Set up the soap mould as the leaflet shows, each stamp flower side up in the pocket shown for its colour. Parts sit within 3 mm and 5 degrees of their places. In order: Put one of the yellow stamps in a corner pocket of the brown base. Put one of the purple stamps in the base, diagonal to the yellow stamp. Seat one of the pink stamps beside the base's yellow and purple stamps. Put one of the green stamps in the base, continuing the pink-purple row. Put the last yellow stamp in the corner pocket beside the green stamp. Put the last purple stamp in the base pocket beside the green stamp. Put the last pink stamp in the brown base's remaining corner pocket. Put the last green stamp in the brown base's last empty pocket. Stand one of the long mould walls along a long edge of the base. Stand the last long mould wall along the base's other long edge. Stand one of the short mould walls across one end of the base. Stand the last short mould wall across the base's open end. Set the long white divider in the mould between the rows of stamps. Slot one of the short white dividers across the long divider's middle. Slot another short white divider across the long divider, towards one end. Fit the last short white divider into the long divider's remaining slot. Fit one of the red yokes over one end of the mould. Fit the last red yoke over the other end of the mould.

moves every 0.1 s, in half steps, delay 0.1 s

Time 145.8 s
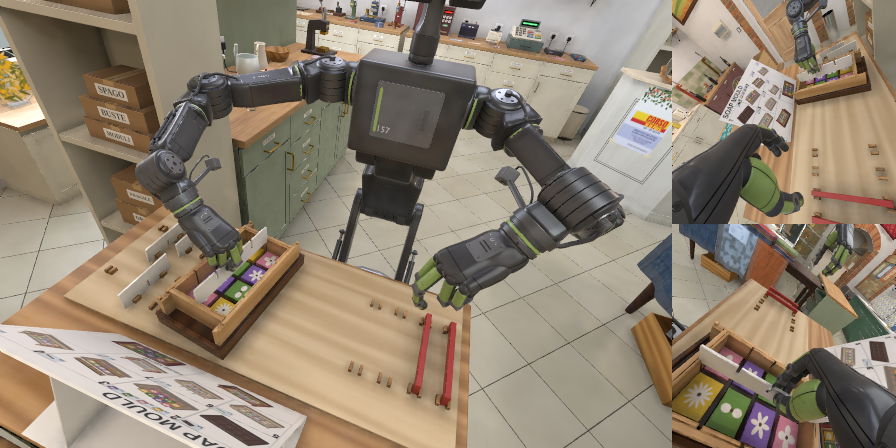C540 R456635370504600504587498451000t516540624i524553626m506555625r490543556l478542551e431575450 L552601331501600500599499517061t515491625i524416625m506416626r490460566l479461559e630583375

R502532501501500503500
R501526503
R501514503t502509497i498495498m500497499
R501506503t501503499i499498499m500499499
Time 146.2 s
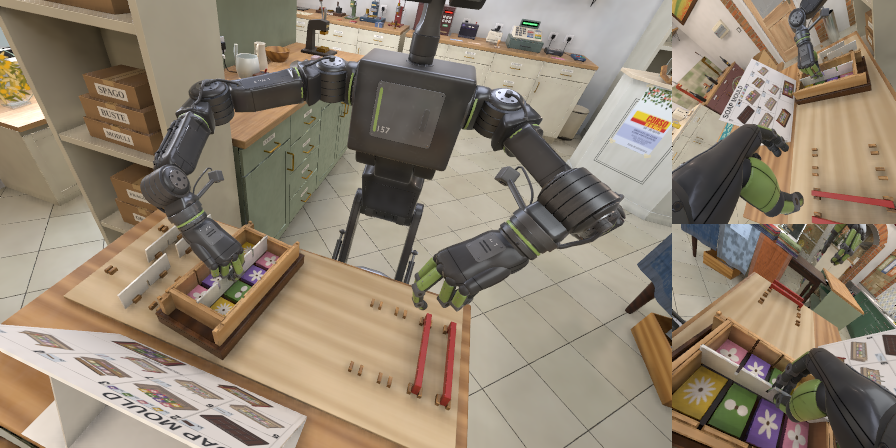C540 R456641370503600506587500451000t516540624i524554626m506555625r490543556l478542551e432578449 L552601331501600500599499517061t515491625i524416625m506416626r490460566l479461559e630583375

R502500501t500499500i500501500m500501500
Rt500497500i500503500m500503500
Rt500495500i500505500m500505500
Rt500494500i500507500m500506500r500500503l501498502
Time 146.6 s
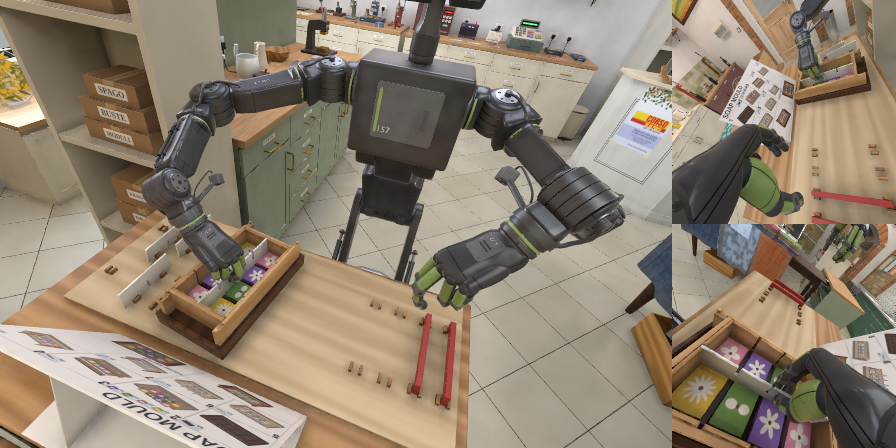C540 R456642370503600505587500451004t515537624i524556626m506557625r490543556l478542551e432578449 L552601331501600500599499517061t515491625i524416625m506416626r490460566l479461559e630583375

Rt500496500i500505500m500504500r500499504l500499503
Rr500498507l501498506
Rr500499504l500499504
Rr500501503
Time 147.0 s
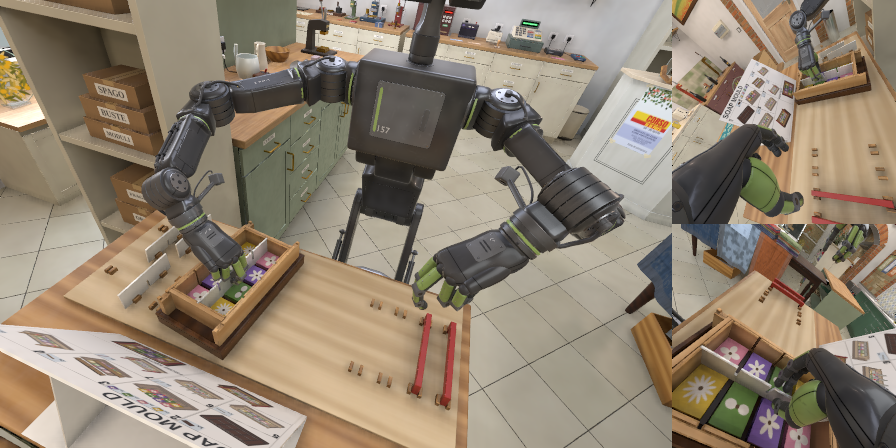C540 R456642370503600505587500451014t515533624i524561626m506562625r490541561l479540556e432578449 L552601331501600500599499517061t515491625i524416625m506416626r490460566l479461559e630583375

Rr500500502l500500502
hold
Rr500500502
R501496503r500500502l500500501
R501486503r500499501e500490496
R500472504r500499501e497482497
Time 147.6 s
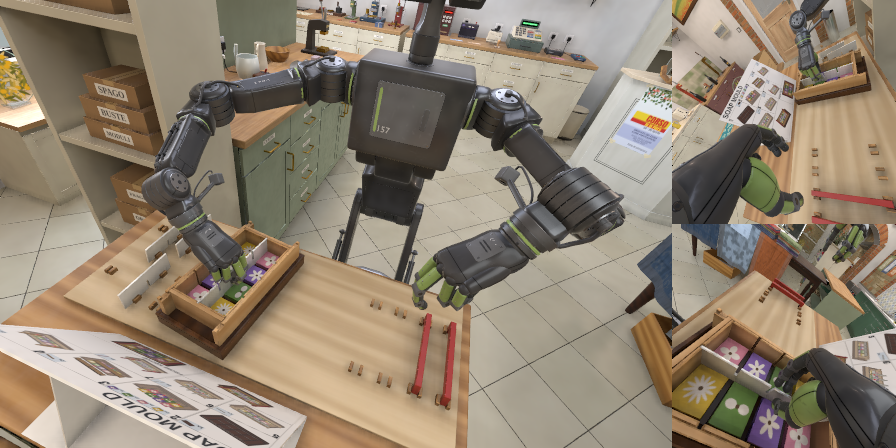C540 R456641370503600505587500451014t515532624i524562626m506562625r490541565l478539559e432577449 L552601331501600500599499517061t515491625i524416625m506416626r490460566l479461559e630583375

R491454516500498500500l501500501
R476444529498494499500t500498500i500502500m500502500
R453456549497492501500
R439478566497492501500
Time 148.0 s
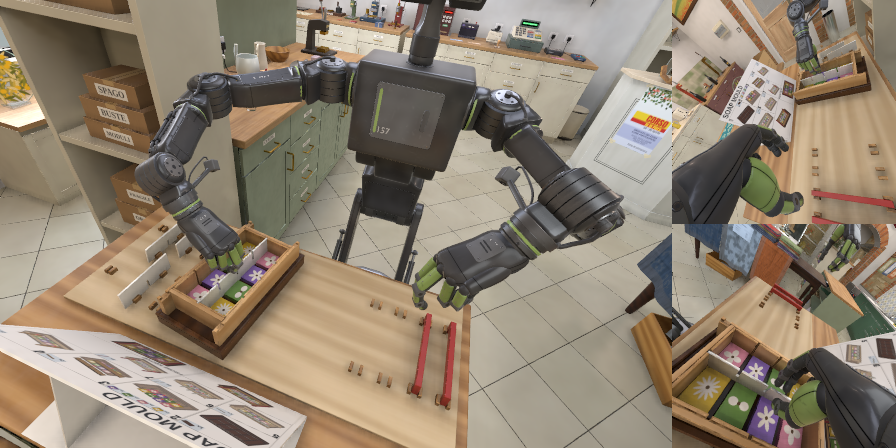C540 R452632373503600504589499454016t515532624i524562626m506563625r490540566l479539560e429573455 L552601331500600500599500517061t515491625i524416625m506416626r490460566l479461559e630583375

R431494574497492501500
R431504574497492501500
R432512572499490502500e491498544
R434514571499490502500e492496536
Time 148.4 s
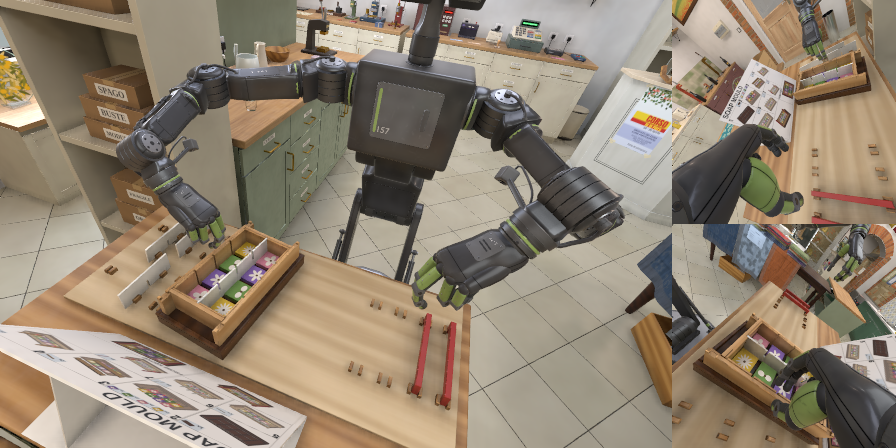C540 R437632389502600502591499459018t515531624i524563626m506564625r490540566l479539560e425573468 L552601331501600500599499517061t515491625i524416625m506416626r490460566l479461559e630583375

R434520571499492502500
R438528568499492502500
R448534555497492501500
R464534541497494501500
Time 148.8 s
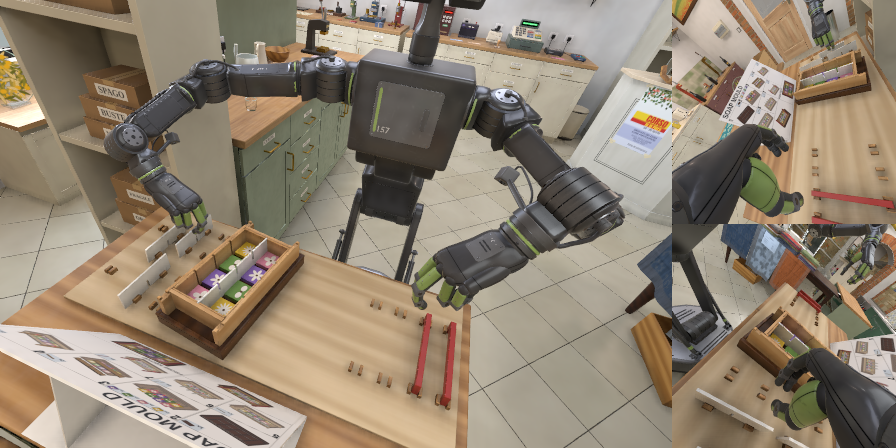C540 R422637403501600501594500465018t515530624i524563626m506564625r490540566l479539560e424574475 L552601331501600500599499517061t515491625i524416625m506416626r490460566l479461559e630583375

R483526523
R497514507
R502504501
hold
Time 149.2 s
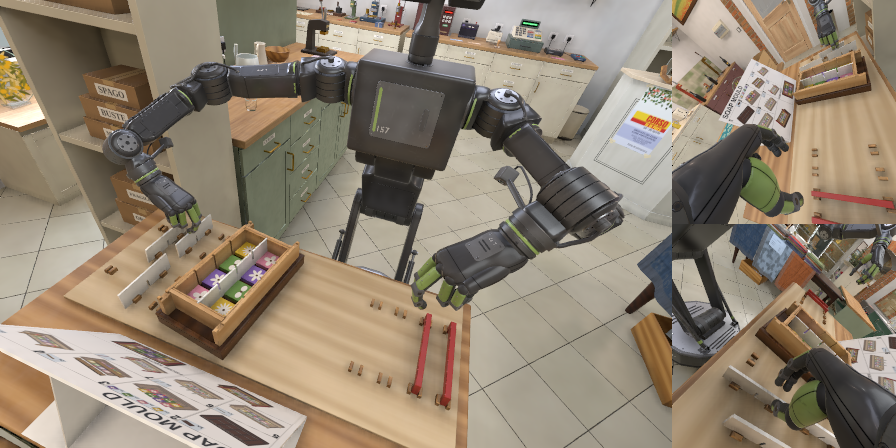C540 R418643407501600500594499467018t515530624i524563626m506564625r490540566l479539560e424575476 L552601331501600500599499517061t515491625i524416625m506416626r490460566l479461559e630583375

hold
R504518502
R506536501
R506536501502500501500
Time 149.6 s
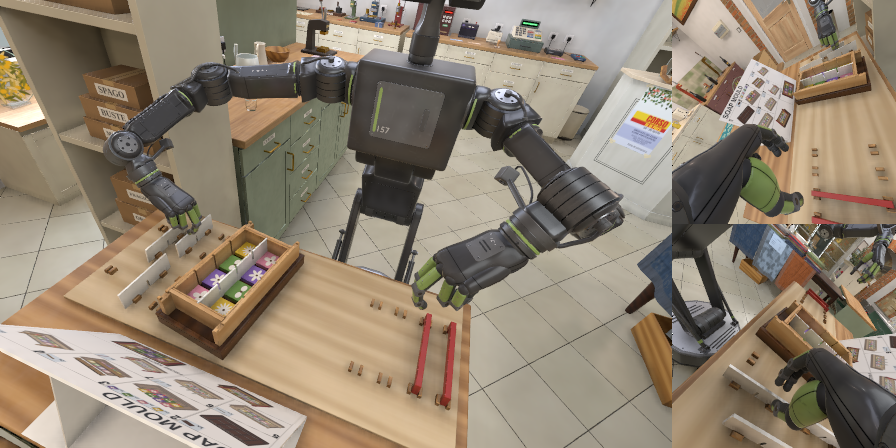C540 R419646407501600500594499467018t515530624i524563626m506564625r490540566l479539560e425576475 L552601331501600500599499517061t515491625i524416625m506416626r490460566l479461559e630583375

R503522499t500504500i500494500m500495500
R502510501
Rt500504500i500494500m500495500
Rt500504500i500494500m500495500
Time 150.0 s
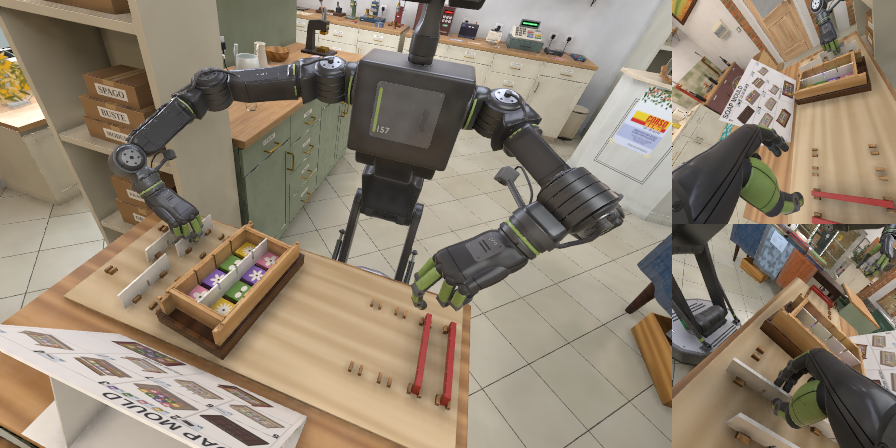C540 R419650407500600501594500467010t515534624i524558626m506559625r490540566l479539560e425578474 L552601331501600500599499517061t515491625i524416625m506416626r490460566l479461559e630583375

Ri500494500m500495500
Rt500504500i499494499m500495500
Rt500504500m500495500
Rt500503499m500499499
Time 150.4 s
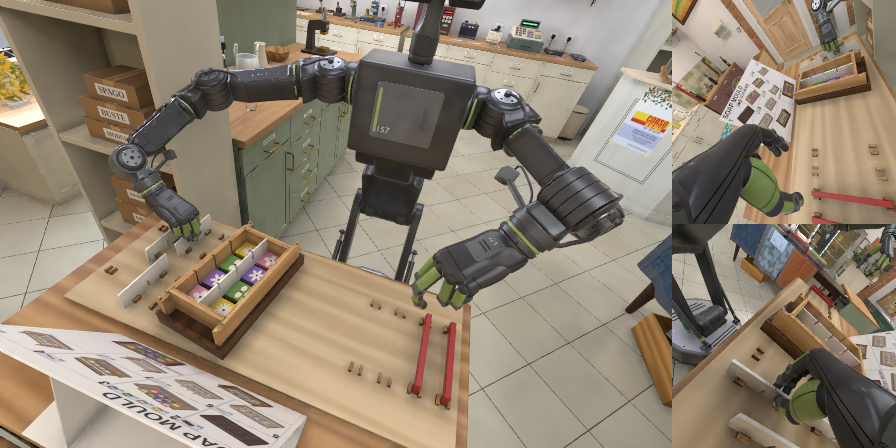C540 R419650407500600501594500467002t515536625i524553626m506554625r490540566l479539560e425578474 L552601331501600500599499517061t515491625i524416625m506416626r490460566l479461559e630583375

Rt500508497i499496498m500498498r500500498l500500498
Rt501512495i498493497m499496497r500500497
R504496502l501500497
R504486502500506500500t501511496i498492498m499495498r500500497
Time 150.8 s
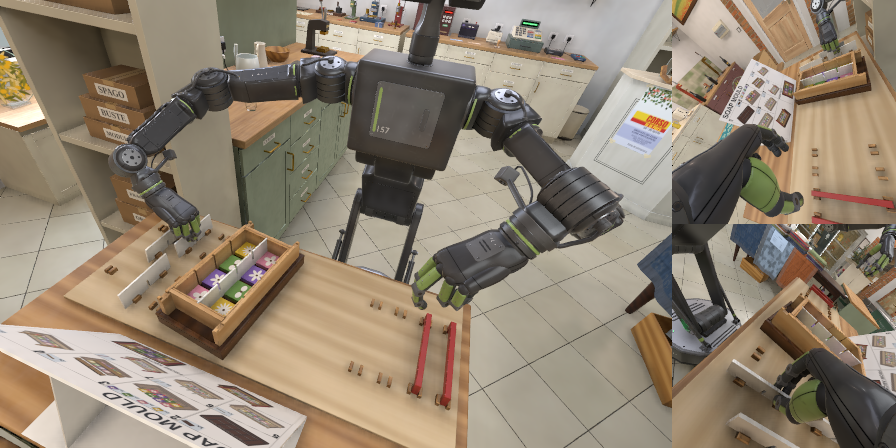C540 R419650407500600501594500467000t515538624i524553625m506553625r490540564l479539558e425578474 L552601331501600500599499517061t515491625i524416625m506416626r490460566l479461559e630583375

R502472501499516502500r500500497l501500498
R506450496499534502500l500500498
R514432493500550500500r500500497l500500498
R525426485500560500500
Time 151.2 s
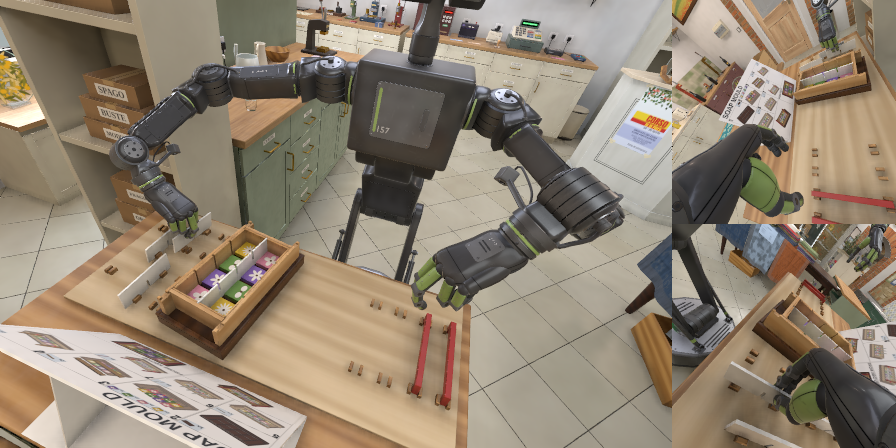C540 R420643406500600501587501451000t515538624i524552626m506553625r490540561l479540555e424574482 L552601331501600500599499517061t515491625i524416625m506416626r490460566l479461559e630583375

R531428475498564499500r500500497l500501498
R543438465498566499500
R550450459500566500500
R554462454500564500500r499501499l500501498
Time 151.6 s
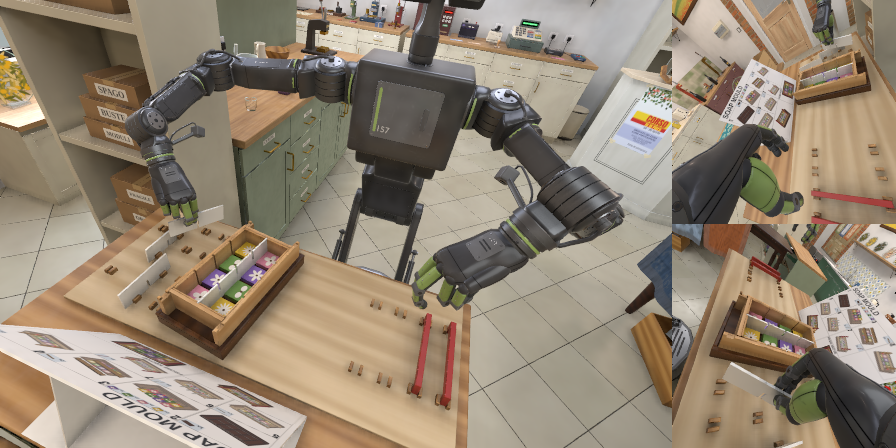C540 R427630400500600501555501416000t515538624i523552626m506553625r491540558l479540553e424569491 L552601331501600500599499517061t515491625i524416625m506416626r490460566l479461559e630583375

R555472453500562500500
R558482452500562500500e496494472
R558488452500562500500r500501499e495494458
R558492450498562499500e497500444
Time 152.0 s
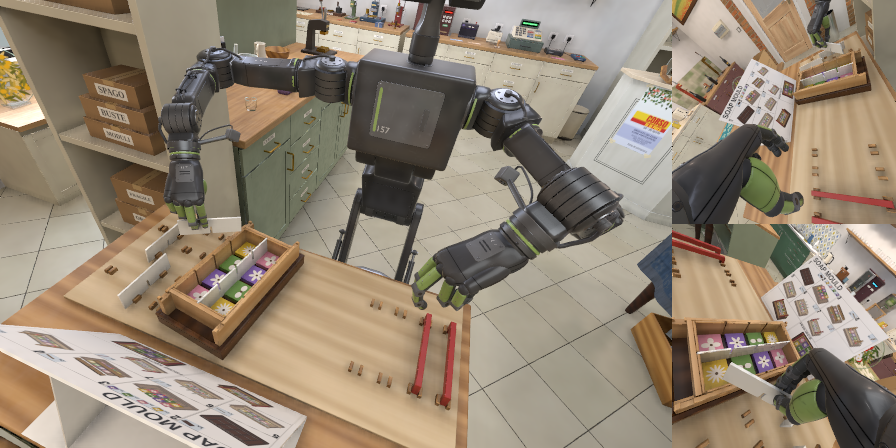C540 R438625389500600501512502401000t515538624i523552626m506553625r490541557l478541551e424568486 L552601331501600500599499517061t515491625i524416625m506416626r490460566l479461559e630583375

R560498451498562499500e500502423
R555500453497558501500r500502499e505504417
R545504459497550501500
R533506471498538499500
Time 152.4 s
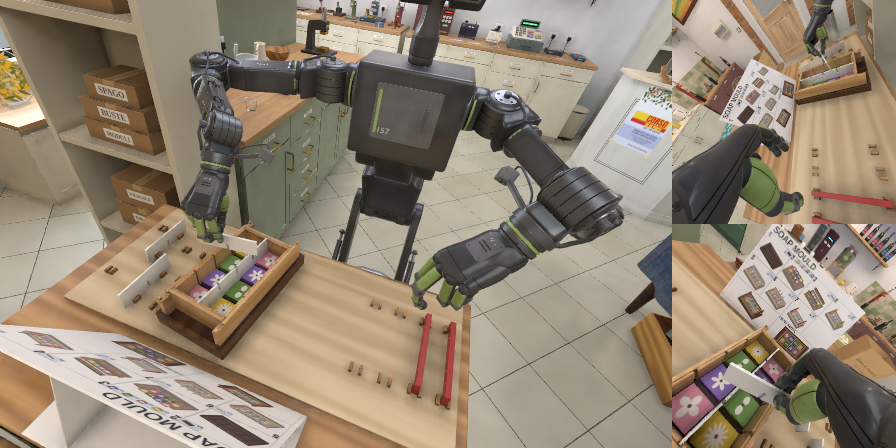C540 R450625379500600500470500405000t515538624i523552626m506553625r490543556l478541551e425569470 L552601331501600500599499517061t515491625i524416625m506416626r490460566l479461559e630583375

R519508487500522500500
R509502495500510500500
R504500502500504500500
hold
